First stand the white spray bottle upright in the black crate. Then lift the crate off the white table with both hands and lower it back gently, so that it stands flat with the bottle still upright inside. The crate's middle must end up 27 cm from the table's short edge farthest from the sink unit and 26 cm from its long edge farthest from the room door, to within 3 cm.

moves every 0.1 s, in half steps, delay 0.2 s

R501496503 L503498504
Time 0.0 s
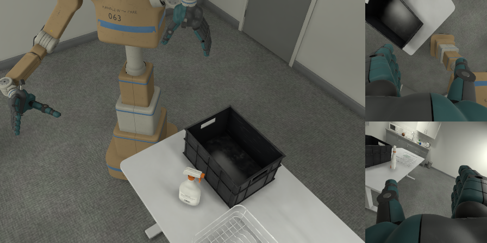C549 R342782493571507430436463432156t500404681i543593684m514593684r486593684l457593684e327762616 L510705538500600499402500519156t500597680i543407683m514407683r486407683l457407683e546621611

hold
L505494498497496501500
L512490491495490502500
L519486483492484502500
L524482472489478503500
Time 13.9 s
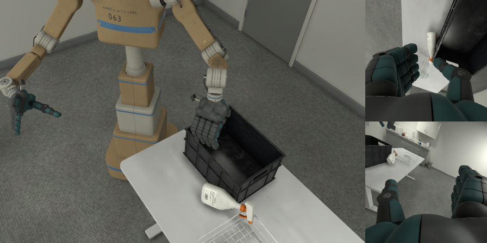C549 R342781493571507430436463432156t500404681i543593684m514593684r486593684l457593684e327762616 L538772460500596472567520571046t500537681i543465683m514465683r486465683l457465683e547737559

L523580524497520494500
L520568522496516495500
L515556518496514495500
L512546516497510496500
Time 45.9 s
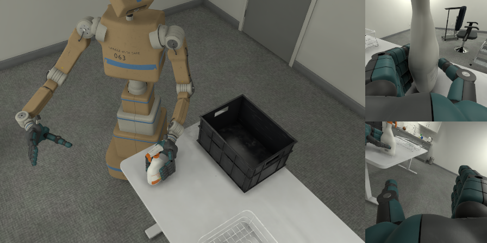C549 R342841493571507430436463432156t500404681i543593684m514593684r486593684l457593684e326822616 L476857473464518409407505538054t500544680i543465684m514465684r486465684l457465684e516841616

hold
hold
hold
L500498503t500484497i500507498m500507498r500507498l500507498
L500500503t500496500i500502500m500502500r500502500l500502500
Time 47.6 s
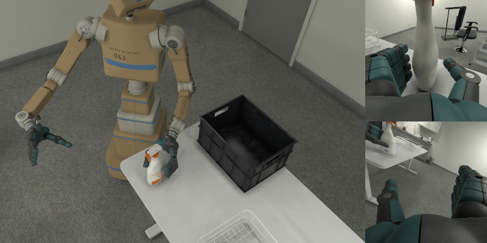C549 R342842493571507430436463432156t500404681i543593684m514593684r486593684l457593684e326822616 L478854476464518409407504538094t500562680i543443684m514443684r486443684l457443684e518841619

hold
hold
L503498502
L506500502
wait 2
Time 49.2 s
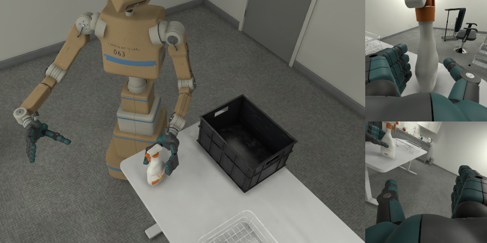C549 R342831493571507430436463432156t500404681i543593684m514593684r486593684l457593684e326813616 L478844476464518408407504537093t500562680i543442684m514442684r486442684l457442684e518832619

R502458501e503458490 L503460502e496460495
R503456502e504458488 L502458501e496460495
R503456502e504456491 L502456501e496460495
R502454501e503456490 L502456501e497460493
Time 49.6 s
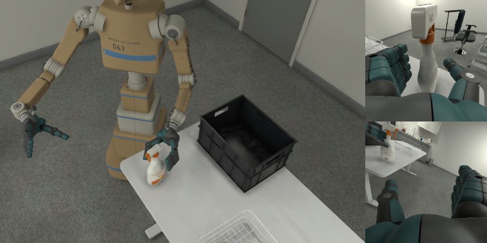C549 R342822493571507430436463432156t500404681i543593684m514593684r486593684l457593684e326804616 L478835476464518409407504537093t500562680i543442684m514442684r486442684l457442684e518823619

R502458501e503458490 L500460503e496460495
R503458502e503458490 L502460501e496460495
R503458502e504458491 L503458502e497460493
R502454504e501458491 L503454502e497460493
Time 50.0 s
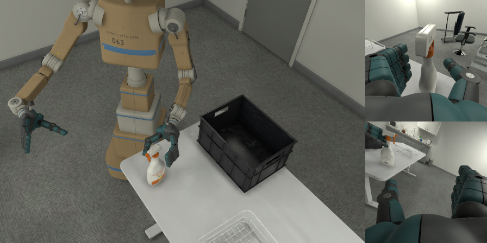C549 R342813493571507430436463432156t500404681i543593684m514593684r486593684l457593684e326795616 L478826476464518409407504537093t500562680i543442684m514442684r486442684l457442684e518814619

R502456504e503458490 L502456501e497460493
R502458501e504458488 L502460501e496460492
R502456501e504458488 L502458501e497460493
R503454502e503458490 L502456501e497460493
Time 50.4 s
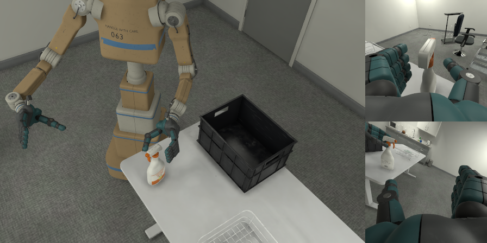C549 R342804493571507430436463432156t500404681i543593684m514593684r486593684l457593684e327786616 L478817476464518409407504537093t500562680i543442684m514442684r486442684l457442684e518805619

R503462502e504458488 L502462504e496460495
R503472502e506460485 L502472504e493462495
R502484501
L502494501
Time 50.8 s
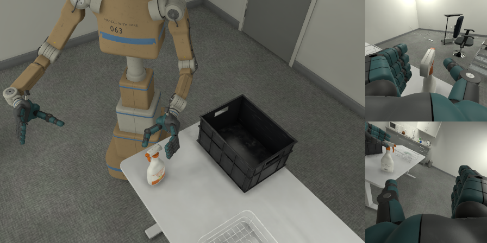C549 R342797493571507430436463432156t500404681i543593684m514593684r486593684l457593684e327777616 L478809476464518409407504538093t500562680i543442684m514442684r486442684l457442684e518797619

hold
hold
R502494504
hold
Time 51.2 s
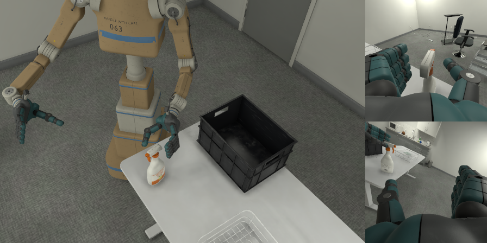C549 R342797493571507430436463432156t500404681i543593684m514593684r486593684l457593684e327777616 L478809476464518409407504538093t500562680i543442684m514442684r486442684l457442684e518796619

L500492503503502500500t500494500i500506500m500506500r500506500l500506500
L500484503509504494500t500489500i500510500m500510500r500510500l500510500
L503476502518506488500t500496500i500501500m500501500r500501500l500501500
L507470505526508484500t500487499i500504499m500504499r500504499l500504499
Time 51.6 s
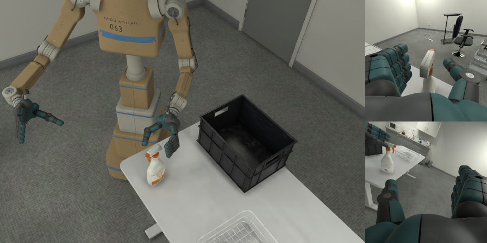C549 R342797493571507430436463432156t500404681i543593684m514593684r486593684l457593684e327777616 L478808476463522410408505539085t500558680i543447684m514447684r486447684l457447684e519796618

L508462506531510480500t500497500i500504500m500504500r500504500l500504500
L508456506536510477500t500496500i500505500m500505500r500505500l500505500
L508456506540512474500t500491499i500504500m500504500r500504500l500504500
L508456506540514474500t500499500i500501500m500501500r500501500l500501500
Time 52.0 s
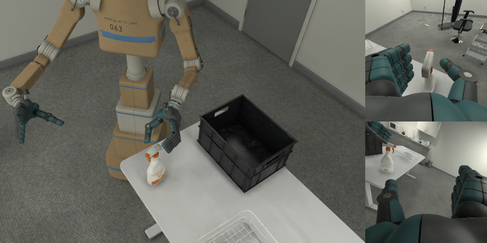C549 R342797493571507430436463432156t500404681i543593684m514593684r486593684l457593684e327777616 L480801477463547420412508546074t500552680i543452684m514452684r486452684l457452684e528792608

L507458505539512476500
L507460505536512477500
L507466505532512479500
L504470505527510482500
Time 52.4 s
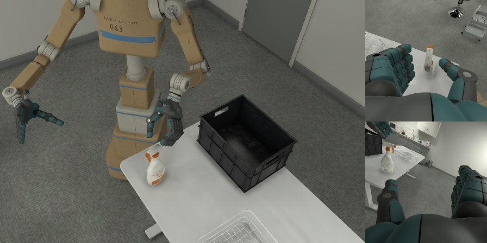C549 R342797493571507430436463432156t500404681i543593684m514593684r486593684l457593684e327777616 L482793479468574440417509555071t500549680i543453684m514453684r486453684l457453684e534783586

L502476504521506488500
L502482504516504492500
L502488504511504495500
hold
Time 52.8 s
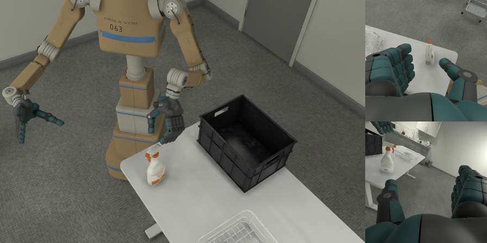C549 R342797493571507430436463432156t500404681i543593684m514593684r486593684l457593684e327777616 L483788479474585455421508561071t500550680i543453684m514453684r486453684l457453684e532776573

hold
L499500502t500499500i500501500m500501500r500501500l500501500
L497508498t500495500i500505500m500505500r500505500l500505500
L495520494
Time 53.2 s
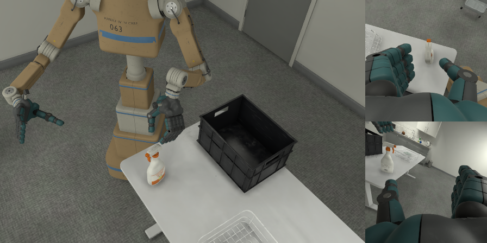C549 R342797493571507430436463432156t500404681i543593684m514593684r486593684l457593684e327777616 L482788480474586457422507562071t500550680i543453684m514453684r486453684l457453684e531776572

L493532490t500495500i500505500m500505500r500505500l500505500
L491540489t500495500i500505500m500505500r500505500l500505500
L489544488t500495500i500505500m500505500r500505500l500505500
L492542487t500495500i500505500m500505500r500505500l500505500
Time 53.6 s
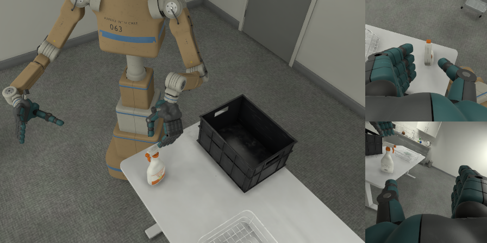C549 R342797493571507430436463432156t500404681i543593684m514593684r486593684l457593684e327777616 L480795477474586457422507562061t500545680i543458684m514458684r486458684l457458684e527779573

L493538490t500495500i500505500m500505500r500505500l500505500
L494534491t500495500i500506500m500506500r500506500l500506500
L495528494t500495500i500506500m500506500r500506500l500506500
L495522494t500495500i500506500m500506500r500506500l500506500
